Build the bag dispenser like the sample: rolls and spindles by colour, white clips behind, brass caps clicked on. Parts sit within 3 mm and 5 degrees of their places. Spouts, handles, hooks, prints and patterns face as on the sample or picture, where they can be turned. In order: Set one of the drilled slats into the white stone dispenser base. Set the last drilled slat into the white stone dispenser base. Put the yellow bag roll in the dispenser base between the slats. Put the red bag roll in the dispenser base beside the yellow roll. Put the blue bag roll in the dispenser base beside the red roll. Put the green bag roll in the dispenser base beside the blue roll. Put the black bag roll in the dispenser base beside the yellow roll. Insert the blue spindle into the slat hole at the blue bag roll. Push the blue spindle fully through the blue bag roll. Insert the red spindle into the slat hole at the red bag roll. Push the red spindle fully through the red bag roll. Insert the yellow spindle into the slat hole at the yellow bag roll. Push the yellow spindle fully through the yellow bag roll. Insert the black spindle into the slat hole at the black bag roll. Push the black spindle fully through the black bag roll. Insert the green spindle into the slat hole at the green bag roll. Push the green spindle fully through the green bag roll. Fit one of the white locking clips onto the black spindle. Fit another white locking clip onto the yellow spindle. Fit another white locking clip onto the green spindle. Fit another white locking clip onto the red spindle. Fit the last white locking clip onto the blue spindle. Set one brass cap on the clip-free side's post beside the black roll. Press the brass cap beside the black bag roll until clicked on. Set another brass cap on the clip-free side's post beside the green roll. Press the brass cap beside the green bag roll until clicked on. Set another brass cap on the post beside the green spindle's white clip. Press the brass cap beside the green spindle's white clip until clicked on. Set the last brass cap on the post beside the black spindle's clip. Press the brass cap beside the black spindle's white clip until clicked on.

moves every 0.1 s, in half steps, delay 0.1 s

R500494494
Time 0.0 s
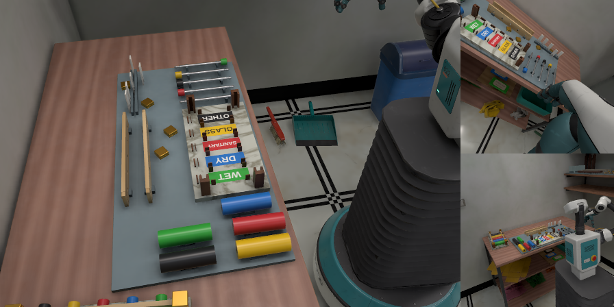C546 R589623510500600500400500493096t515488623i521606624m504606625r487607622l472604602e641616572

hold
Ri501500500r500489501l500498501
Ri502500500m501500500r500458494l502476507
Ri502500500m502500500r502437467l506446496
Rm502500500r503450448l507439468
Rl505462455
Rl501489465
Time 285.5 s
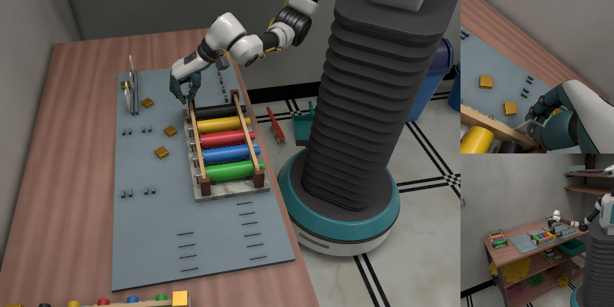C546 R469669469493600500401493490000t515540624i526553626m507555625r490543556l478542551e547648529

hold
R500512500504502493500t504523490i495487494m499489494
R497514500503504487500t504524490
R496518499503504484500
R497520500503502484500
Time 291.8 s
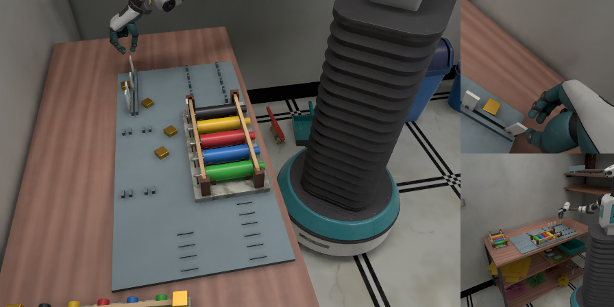C546 R416669533500600500402500482014t515533624i523562626m506561625r490540566l479539559e513619575

hold
hold
hold
R504496498
hold
R504496498
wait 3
R501506498500504500500
R500516497498510499500
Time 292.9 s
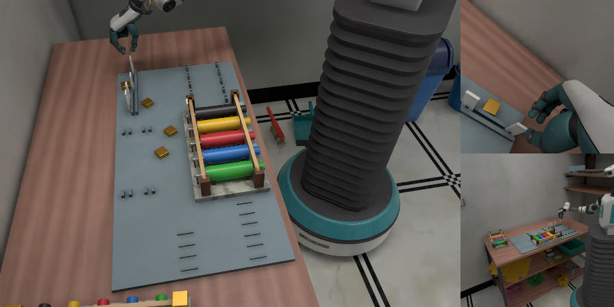C546 R416669533500600500402500483014t515533624i523562626m506561625r490540566l479539559e513620574

R500528497500510500500
R501530498500508500500
R504524498
R503512500t500505500i500494500m500496500
R503504500
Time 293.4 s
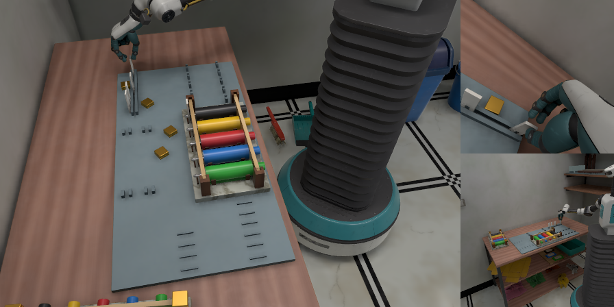C546 R416676532501600500401501488012t515534624i523561626m506561625r490540566l479539559e515623568

Rt500505500i500493499m500496500
R503498500t500505500i500493499m500495500
Rt499500500
Ri500501500m500495500
Rt500504499i500499500m501500500
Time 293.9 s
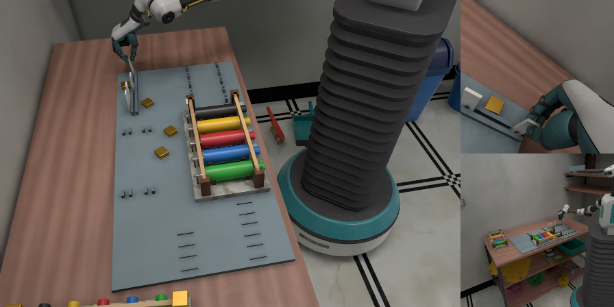C546 R416677532500600500401500488003t515536625i524554625m506554626r490540566l479539559e515624568

Rt501513497i499496499m500498499r500500499l500500499
Rt502519494i498492497m500495497r500500497l500500497
Rt501516495l501500497
Rt501507498i499496499m500497499r500500499l501500500
R503496500t500499500i501500500m499500500r500500502l500500502
Rt500497500i500502500m500503500
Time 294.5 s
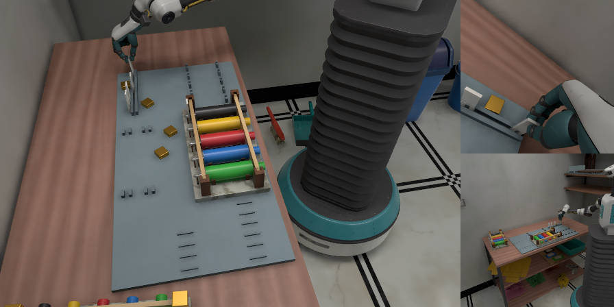C546 R416677532500600500401500488002t515538625i524554626m507555626r490540564l479539558e515624568

Rt500495500i500505500m500505500
Rt500493500i500509500m500507500r500500501
Rt500495500i500507500m500505500
Rt500498500i500503500
hold
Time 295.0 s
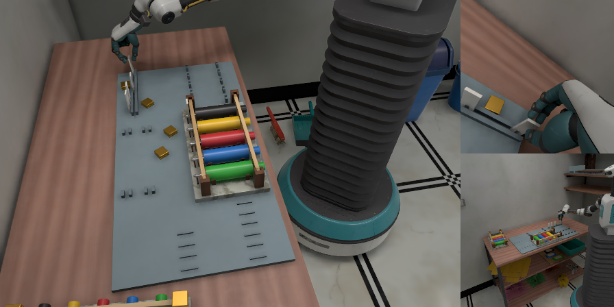C546 R416677532500600500401500488016t515531625i524562626m506562625r490540566l478539559e515624568

hold
Rt500501500
Rt500501499
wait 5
R504494501
hold
hold
R503496500
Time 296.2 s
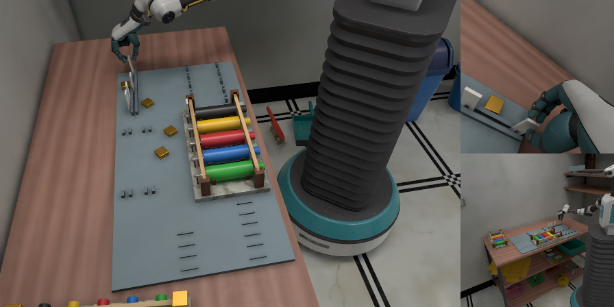C546 R416677533500600500401500488015t515532624i524562626m507562625r490540566l478539559e515624568

hold
hold
R503496497
R504496495t500504500i500493499m500495500
R504494495
R504492498t500504500i500494500m500495500
